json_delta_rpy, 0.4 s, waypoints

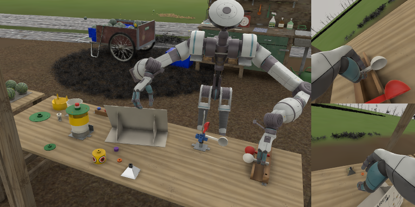R 746 -421 341, 26 27 -93, 70 -71 -1, 50, tips 21 23 153, 30 93 154, 6 93 154. L 758 288 66, 0 0 -100, -98 20 0, 6, tips 21 -46 153, 29 -72 155, 6 -73 154. Base. Camera 2161 -45 1085, -87 -19 -45, -22 98 1

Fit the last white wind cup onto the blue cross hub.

{"right": {"position": {"x": -0.2, "y": 0.0, "z": 0.2}, "thumb": {"thumb_x": 0.0, "thumb_y": -0.1, "thumb_z": 0.0}, "index": {"index_x": 0.0, "index_y": 0.2, "index_z": 0.0}, "middle": {"middle_x": 0.0, "middle_y": 0.4, "middle_z": 0.3}}, "left": {"position": {"x": 5.7, "y": -7.2, "z": 41.8}, "grip": 0.00, "thumb": {"thumb_x": 3.3, "thumb_y": -27.7, "thumb_z": -10.8}, "index": {"index_x": 0.2, "index_y": 18.8, "index_z": -7.8}, "middle": {"middle_x": 0.4, "middle_y": 8.5, "middle_z": -3.7}}}
